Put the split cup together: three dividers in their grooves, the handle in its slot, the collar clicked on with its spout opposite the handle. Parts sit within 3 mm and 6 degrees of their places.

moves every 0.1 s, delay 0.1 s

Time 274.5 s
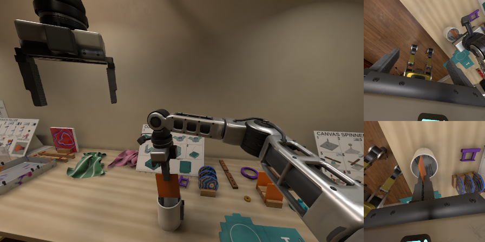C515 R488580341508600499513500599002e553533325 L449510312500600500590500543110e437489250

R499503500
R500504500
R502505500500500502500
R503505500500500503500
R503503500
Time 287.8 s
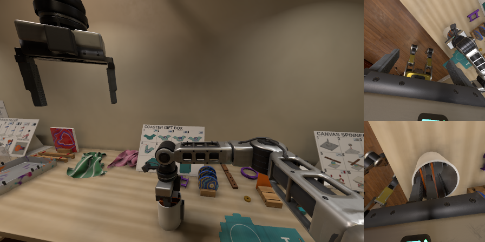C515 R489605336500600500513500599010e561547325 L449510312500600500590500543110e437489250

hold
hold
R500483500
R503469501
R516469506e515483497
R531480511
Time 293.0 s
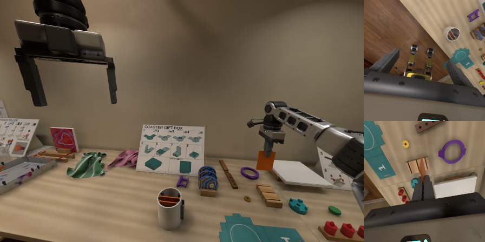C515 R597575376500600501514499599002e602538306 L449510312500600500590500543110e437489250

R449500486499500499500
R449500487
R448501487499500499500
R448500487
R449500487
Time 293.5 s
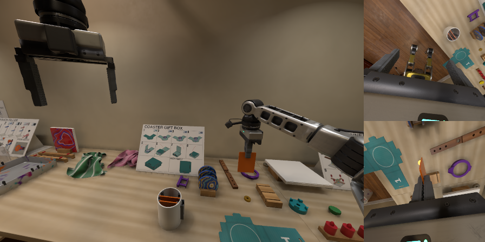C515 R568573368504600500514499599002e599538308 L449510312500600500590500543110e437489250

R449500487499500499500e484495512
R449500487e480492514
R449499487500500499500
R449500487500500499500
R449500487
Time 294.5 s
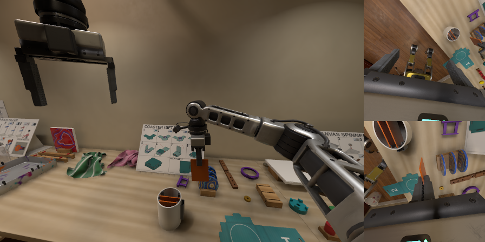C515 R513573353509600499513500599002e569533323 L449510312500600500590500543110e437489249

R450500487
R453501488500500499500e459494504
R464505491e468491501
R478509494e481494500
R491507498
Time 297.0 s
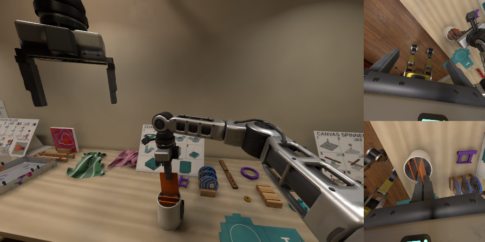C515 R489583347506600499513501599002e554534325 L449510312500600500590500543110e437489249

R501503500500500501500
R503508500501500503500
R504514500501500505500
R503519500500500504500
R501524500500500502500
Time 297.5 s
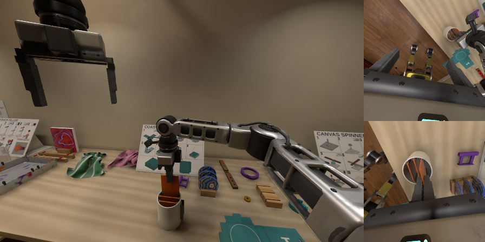C515 R490588347501600499513501599002e559537325 L449510312500600500590500543110e437489250

R500530500
R500531500e503510500
R501529500
R500522500
R500516499
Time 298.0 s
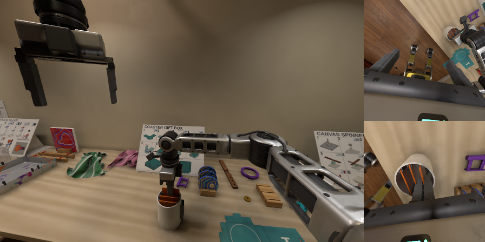C515 R491602347500600499513501599002e559542326 L449510312500600500590500543110e437489250

R500509500500500500510
R500504500500500500508
R500501500
hold
hold
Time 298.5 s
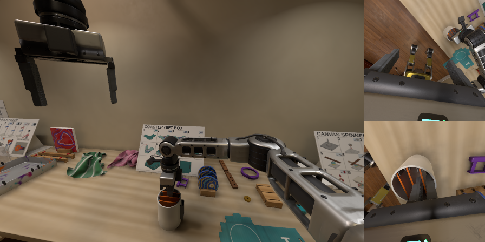C515 R491605347500600499513500599010e559544326 L449510312500600500590500543110e437489250

hold
R500484501
R500470503501503500500
R502472511504512500500
R504484519507522499500
R505492524508527499500
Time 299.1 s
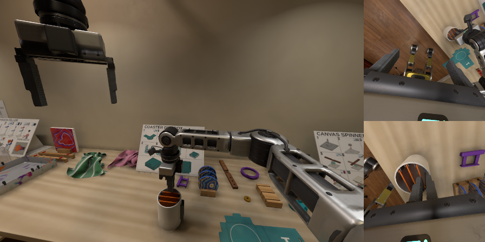C515 R491595351501600505530495595010e559540325 L449510312500600500590500543110e437489250

R504495525509528500500e495491500
R505496525509528501500
R505496525509528501521
R505499525509528502500
R504500525510528503500
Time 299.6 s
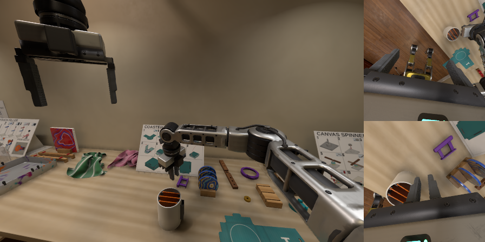C515 R494593363505598518569484570030e557538325 L449510312500600500590500543110e437489250

R505500524511527504500
R505499524511527505500
R505499525511527506500
R505499525511527507500
R505499525511526507500e495499500
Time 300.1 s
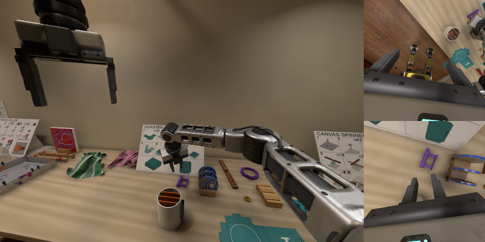C515 R497593378510594534597483518031e555539326 L449510312500600500590500543110e437489250

R504500525511526508500
R504501524512525509500
R504505522512524509500
R504516517509518506500
R502528511505511504500
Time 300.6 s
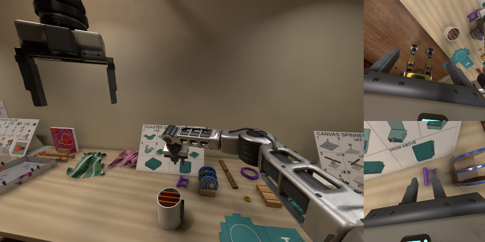C515 R498594389514588546597497476031e552540326 L449510312500600500590500543110e437489250

R501535505
R500536501e496514500
R500534499
R500529500
R500518500
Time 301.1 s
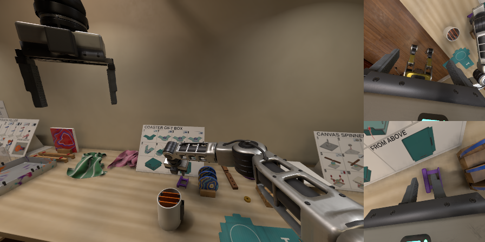C515 R499613391515587547595500470031e550549326 L449510312500600500590500543110e436489249

R500506500
hold
hold
R500509500500501500500
R501518501
R501521501
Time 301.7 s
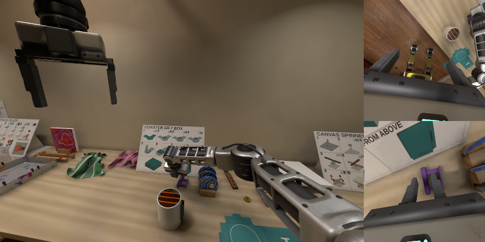C515 R499618391515587547595500469031e548553326 L449510312500600500590500543110e436489249

R500518501501501500500
R499510500
R500504499
hold
R501500500500500500469
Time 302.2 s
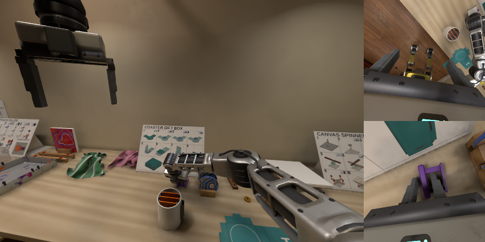C515 R499624391516586548595500468031e547556325 L449510312500600500590500543110e436489249

hold
hold
hold
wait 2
R500484501
R500467501
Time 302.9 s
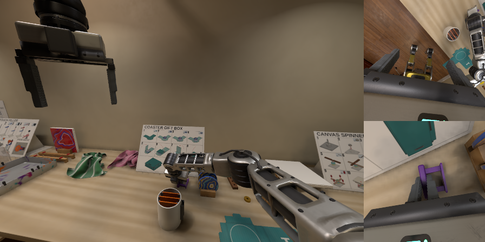C515 R499624391516587548595500468013e548555325 L449510312500600500590500543110e436489249

R499453500e508475502
R500449498499499499500e507473502
R501447497499495496500e507473500
R502450494500490493500e508473499
R503463489500484489500
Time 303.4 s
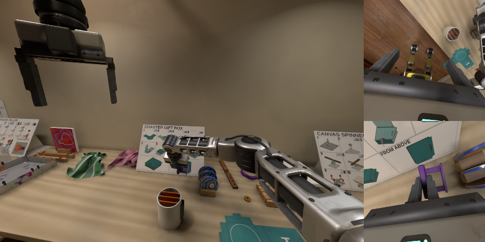C515 R499598390516586548596497474013e552541326 L449510312500600500590500543110e437489249

R504476486500479486500
R504486485500477485500
R504490485499476485500
R504492485499476484500
R504493485500477484500
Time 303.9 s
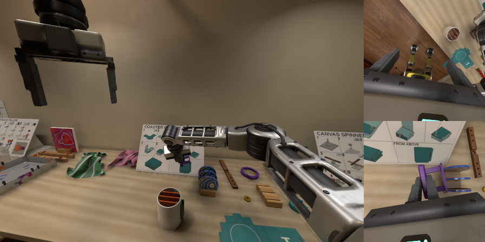C515 R501587383517582555595472513013e559535325 L449510312500600500590500543110e437489250

R504493485500477484500e510489497
R503494485499477484500e511488496
R503495485499478484500
R504496485500478483500
R504497485500478483500
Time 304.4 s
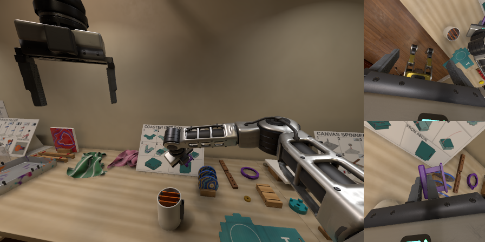C515 R503584375516577562569447549013e564530323 L449510312500600500590500543110e437489250

R504498485500479482500
R503499485500479482500
R503499485500479481500e503491497
R504500485500480481500e502490497
R504499485500480481500
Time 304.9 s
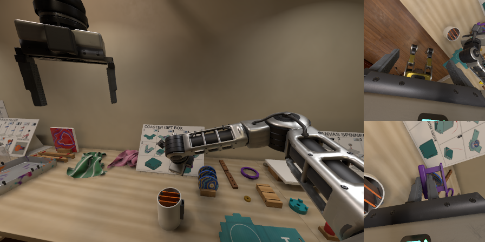C515 R505583367515572568529432567013e567527322 L449510312500600500590500543110e437489250

R504499485500480480500
R504499484500481480500
R504499485501481480500
R503500485500481479500
R503501485500482479500
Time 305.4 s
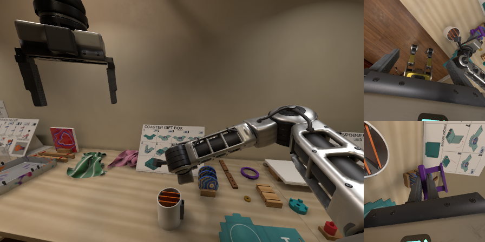C515 R508583358514566574473430566013e568522320 L449510312500600500590500543110e437489250

R504502485500482479500e494489497
R504502484501483478500
R504503484500483477500
R504504485500484477500
R504505485500484478500
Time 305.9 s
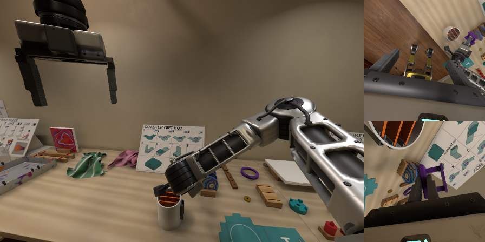C515 R510584350514559579428451550013e563517319 L449510312500600500590500543110e437489250

R504505484501484478500
R504505485501484477500
R503505485500484477500
R503506485500485478500e482491498
R502508489500488484500
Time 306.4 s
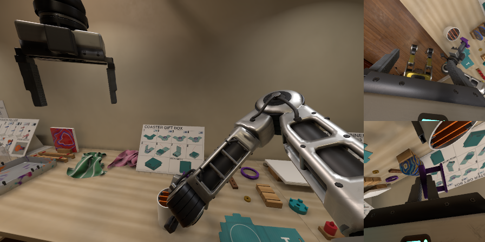C515 R512587342513552584404487524013e556514319 L449510312500600500590500543110e437489250

R501510493500493490500
R501508497500497495500
hold
hold
R500500499
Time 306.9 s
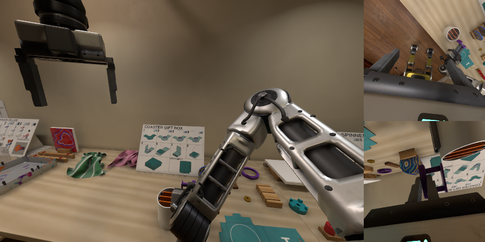C515 R512590339512550586401500514013e552514319 L449510312500600500590500543110e437489250

R500501500500500500500
R500507500
R500513501500499500500
R500515501
R500515500
R500511500
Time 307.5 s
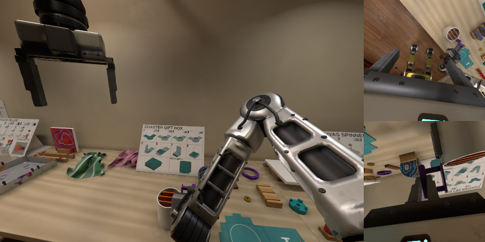C515 R512595340511550586401500513013e549518321 L449510312500600500590500543110e437489249

R500508500
R501506500
R501505500
R500503500
hold
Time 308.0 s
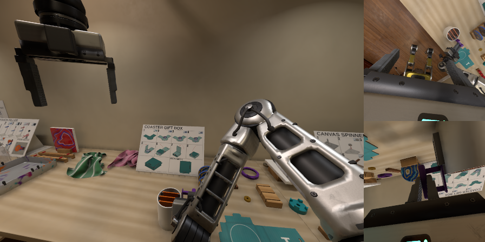C515 R512599340511550586401500513013e548521322 L449510312500600500590500543110e437489249

hold
hold
R500510500
R500521500e495521506
R500527500e497529508
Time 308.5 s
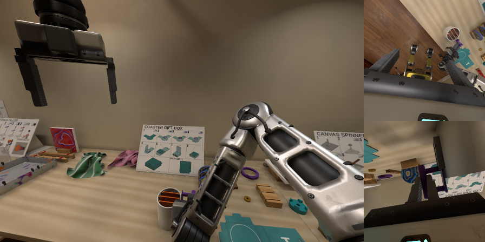C515 R512604340512550586401500513013e547525323 L449510312500600500590500543110e437489250

R500525500e497527506
R500519499e498521504
R500513499500500500511e501516503
R500507500
hold
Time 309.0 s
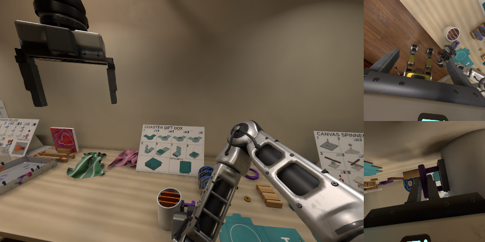C515 R512613339512550586401500514024e546535325 L449510312500600500590500543110e437489249

hold
hold
hold
R498493488
R497485477
R496475476
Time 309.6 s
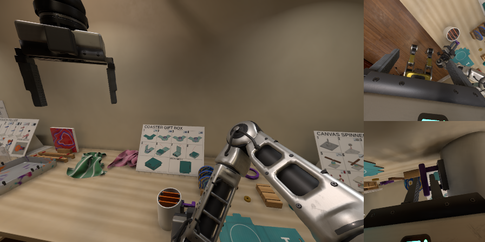C515 R512611336512550586401500513024e546535325 L449510312500600500590500543110e437489249

R499469484
R509468503499500500500
R520470522498500500500
R528477534497501500500e567478489
R531483539497501501540e577499485
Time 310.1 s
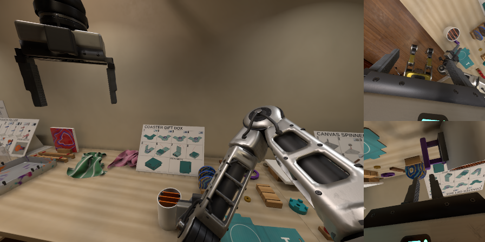C515 R517595337511552585401500513024e555524323 L449510312500600500590500543110e437489250

R534488541497500501540e580517479
R536492541497500500540e574527474
R537495541497500500540e562531471
R537498540497500501538e551531470
R538499540497501501500e540527472
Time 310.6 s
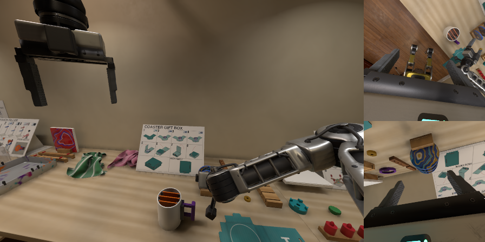C515 R535590359512558581401500514110e593532311 L449510312500600500590500543110e437489250

R539500539497501500500
R539501539497500500500
R538500539497500501500
R538500538496501501500
R539501537496501501500
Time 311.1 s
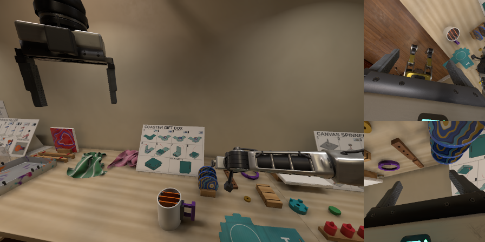C515 R557591382512564576401500516110e608541299 L449510312500600500590500543110e436489249

R541501536496500501500
R543501533495500501500
R544501531495501501500
R545501530495501501500
R545501529495501500500e492493508
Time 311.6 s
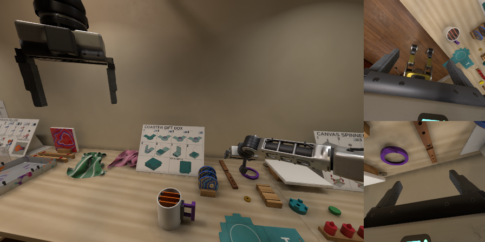C515 R580591400511570570401499517110e609542299 L449510312500600500590500543110e437489249

R546501527494501500500
R547502522494501501500
R545508516494501501500
R531519509496501500500
R515530504
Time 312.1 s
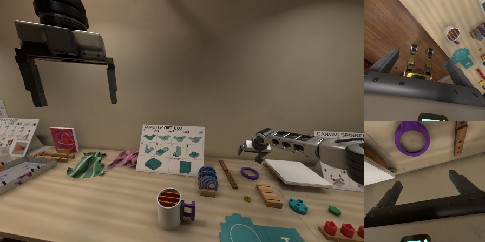C515 R603595410511577563402499519110e603541305 L449510312500600500590500543110e436489249

R505536501499500499500
R501536500
R499533500
R500529500
R500517500
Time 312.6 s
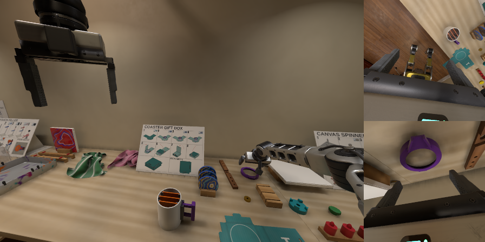C515 R604612411512578562402500519110e600545308 L449510312500600500590500543110e437489249

R500506499
hold
hold
R500510500
R500519500
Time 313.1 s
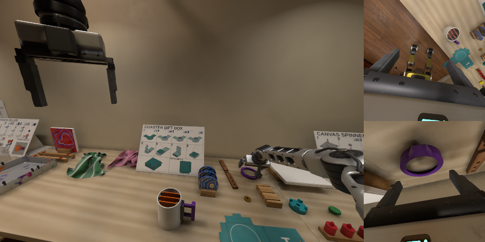C515 R604616410512578562402500519110e599548309 L449510312500600500590500543110e437489250

R500522500
R500518500
R500511500
hold
hold
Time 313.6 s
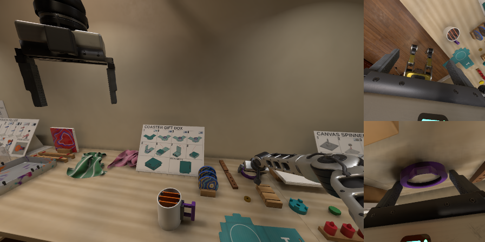C515 R604624410512578562402500519110e596551311 L449510312500600500590500543110e437489249

R500500500500500501472
hold
hold
hold
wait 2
R500484500
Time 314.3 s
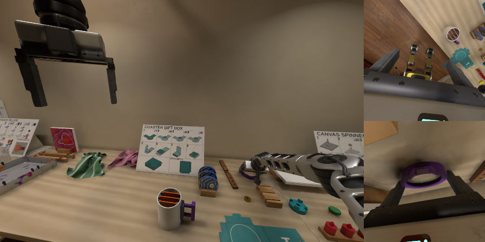C515 R604624410511578562402499519097e596551311 L449510312500600500590500543110e437489250

R500467500
R500453500
R499449499
R495449493499502500500
R489454485499503500500
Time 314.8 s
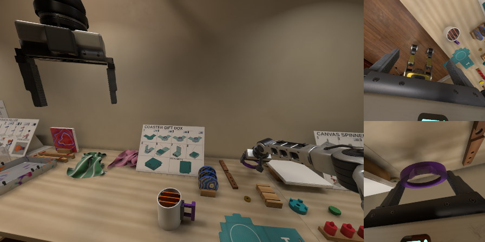C515 R603601409512578561402500520097e603543305 L449510312500600500590500543110e437489249

R481467474498505501500
R473482464498507501500
R469492458497509501500
R467497457497509501500
R466500458497510502500
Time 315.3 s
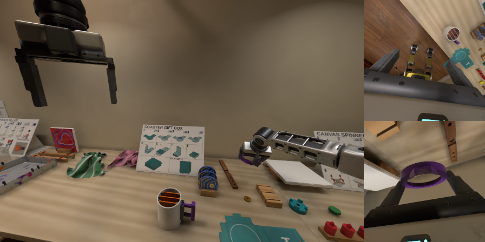C515 R590590391519580557405499532097e612543295 L449510312500600500590500543110e437489250

R464501458497510502500
R463502459497511501500
R462502460497512500500e493493508
R460502461497512500500e488488514
R460502462498512500500
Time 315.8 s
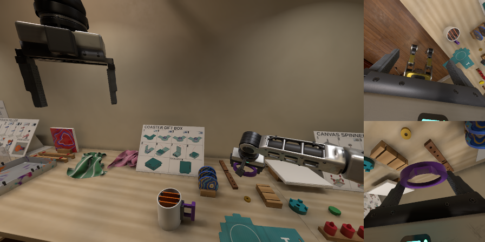C515 R573591371527582550413499549097e612543295 L449510312500600500590500543110e436489249

R461502461497513500500
R461502461497513500500
R460502461497513500500
R459503461497513500500
R458503463498513500500
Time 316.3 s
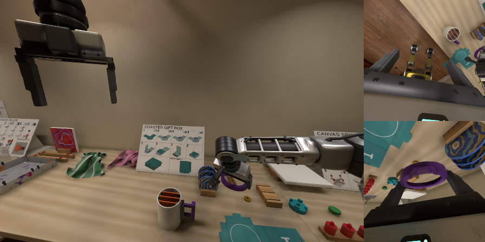C515 R552590351538583540426501568097e601536306 L449510312500600500590500543110e437489250

R457502466498514500500e452487529
R454502472498516499500e442482528
R452501479499518497500e433474523
R453501486501518496500e431478517
R454499491502518496500e433484510
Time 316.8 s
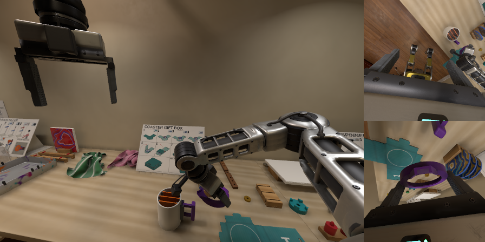C515 R526590336552581525452504587097e567525321 L449510312500600500590500543110e437489250

R455500494502518496500e436489504
R455500495502518496500e439494499
R456500498502517496500e441498495
R457500503502517496500e443504492
R460500512503516495500
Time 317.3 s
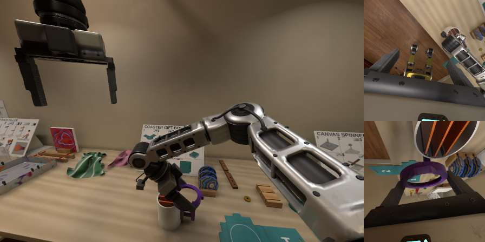C515 R503590335565576509483503599097e534523320 L449510312500600500590500543110e437489250

R465500519504515494500
R475505518503511495500
R486510512502506497500
R495509507
R499503503501501500500
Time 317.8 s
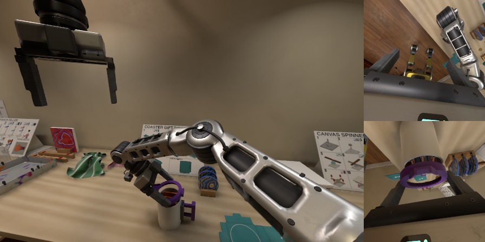C515 R491593341571571500501500600097e517532316 L449510312500600500590500543110e437489250

R500500501
R500500500500500500500
hold
R500505501
R500509501
R500509500500501500500
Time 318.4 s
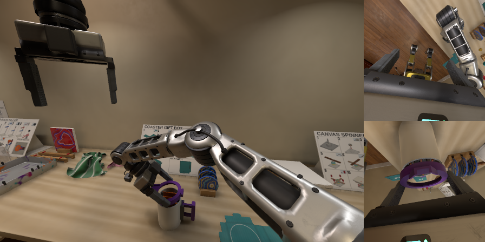C515 R491594342571571500501499600097e516533316 L449510312500600500590500543110e437489250

R500506500
R501503500
R502501500
R503501500
hold
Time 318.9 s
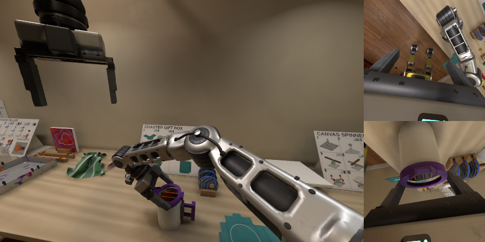C515 R491597342571571499502499600097e516535316 L449510312500600500590500543110e437489250

R501501500500500501500
R501503500500500503500
R501503500500500504500
R501503500500500504500
R500503500500500505500
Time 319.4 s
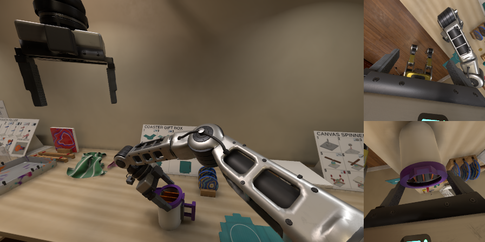C515 R492598342567574499502499600097e519534318 L449510312500600500590500543110e437489250

R499503500500500505500
R499501500500500504500
hold
hold
hold
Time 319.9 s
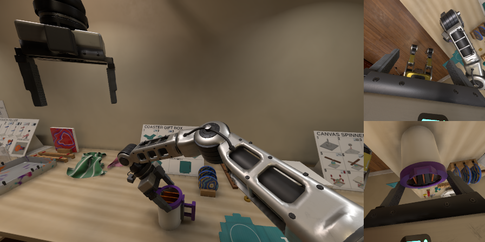C515 R492599342563578499502499600097e522533319 L449510312500600500590500543110e437489250

R500504500499499499500
R500507500498499499500e495502498
R501508500
R502508500
R502510500
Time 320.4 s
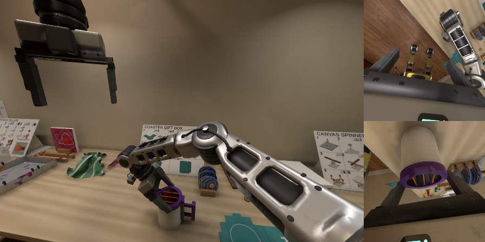C515 R492600342563577499501500600097e521534319 L449510312500600500590500543110e437489250

R502511500
hold
R502509500
R501505500
R499501500
R499497500
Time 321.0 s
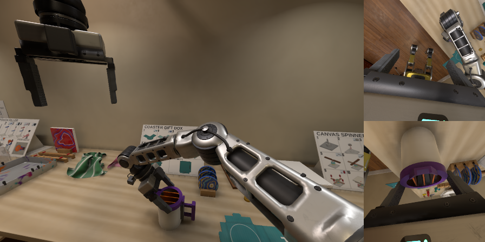C515 R492600342564577499501500600097e520534319 L449510312500600500590500543110e437489250

R499494500
hold
hold
hold
R501501500
